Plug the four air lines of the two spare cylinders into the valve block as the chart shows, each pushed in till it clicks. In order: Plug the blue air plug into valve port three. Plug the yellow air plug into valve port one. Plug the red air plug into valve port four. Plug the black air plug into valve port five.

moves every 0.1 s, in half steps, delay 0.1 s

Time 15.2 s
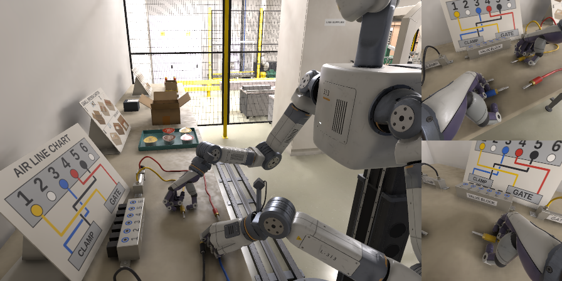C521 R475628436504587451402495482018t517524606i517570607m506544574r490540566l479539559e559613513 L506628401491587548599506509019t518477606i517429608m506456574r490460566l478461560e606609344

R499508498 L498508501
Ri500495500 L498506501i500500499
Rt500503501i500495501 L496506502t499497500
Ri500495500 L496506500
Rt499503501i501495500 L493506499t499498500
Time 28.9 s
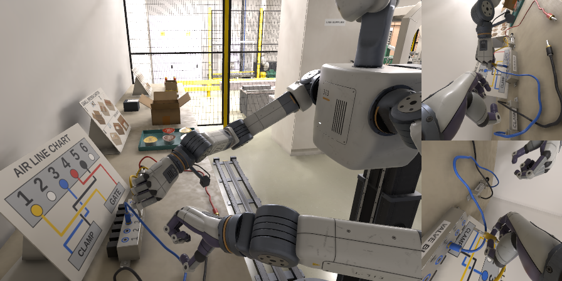C521 R448592395410544496506501400002t519534606i518556609m506545563r490543556l478542551e525582495 L482592355433575500543538418019t517477606i517429607m506456574r490460566l478461560e599556308

R469540475509496511500t502522487
R482528489
R492514497t502521487
R497506499t501517490i504482488m500501499
Rt501519489i504480487
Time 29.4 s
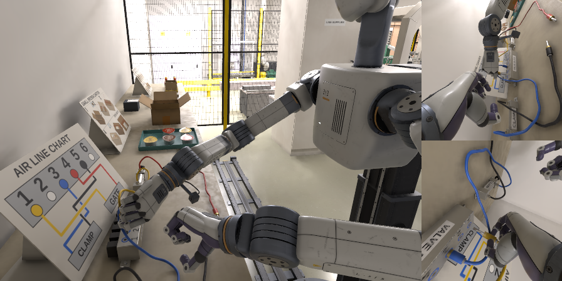C521 R442599390408538496508507401002t519534606i518556609m506545563r490543556l478542551e525580487 L482592355434575500543538418019t517477606i517429607m506456574r490460566l478461560e599556308

Rt501521487i505478484
Rt501522486
Rt502522486i505477483m500499501
L502500499
R497504499
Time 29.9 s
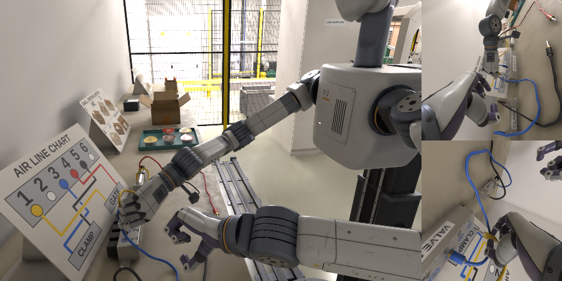C521 R442600390408538496508507401002t519534606i518556609m506545562r490543556l478542551e525580486 L482592355434575500543538418019t517477606i517429607m506456574r490460566l478461560e599556308

R496508495
R495510494t501520488i505479485
R495508494t501522487i505478484
Rt501520488i505479485
Rt501518490i504481488m500501499
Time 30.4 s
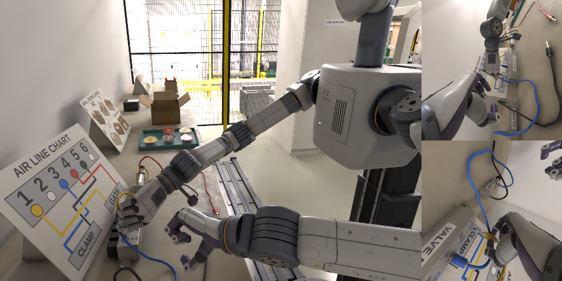C521 R441602389408538496508507401002t519534606i518556609m506545563r490543556l478542551e525580485 L482592355434575500543538418019t517477606i517429607m506456574r490460566l478461560e599556308

Rt501515491i504483489
Rt501518490i504481488
Rt501520488i505479485
Rt501521487i505478484m500499501
Rt501520488i505479485
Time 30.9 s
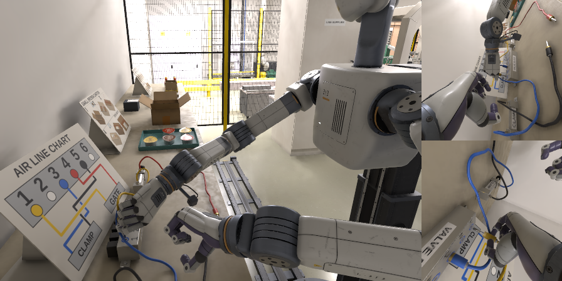C521 R441601389408538496508507401002t519534606i518556609m506546562r490543556l478542551e525580485 L482592355434575500543538418019t517477606i517429607m506456574r490460566l478461560e599556308

Rt501518490i504481487
Rt501516491i504482489
R499502498t501518490i504481487
R499504498t501520488i505479485
R501508497t501518490i504480487e498496501
R502512499t501516491i504482488m500501499e495494504
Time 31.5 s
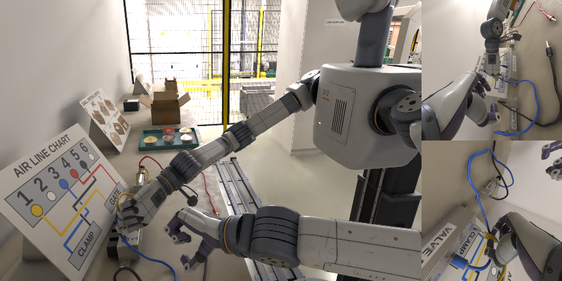C521 R441602389408538496508507401002t519534606i518556609m506545563r490543556l478542551e525580485 L482592355434575500543538418019t517477606i517429607m506456574r490460566l478461560e599556308

R503514501t500514492i503484490e497496503
R503514501t501516491i504483489e501500502
R502510499t501518490i504481487e503502501
Rt501520488i505479485m500499501e500502500
Rt501522486i505477483
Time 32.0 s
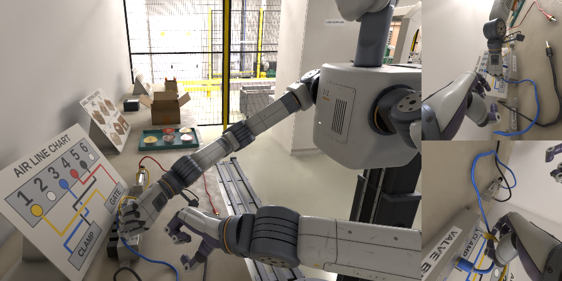C521 R441605389408538496508507401002t519534606i518556609m506546562r490543556l478542551e525580485 L482592355434575500543538418019t517477606i517429607m506456574r490460566l478461560e599556308

R500500500t501520488i505479485
Rt501516491i504483489m500501499r500501499l500500499
Rt500513493i503485491
R500502500t500515492i503483490
R500506500t500511495i503487493
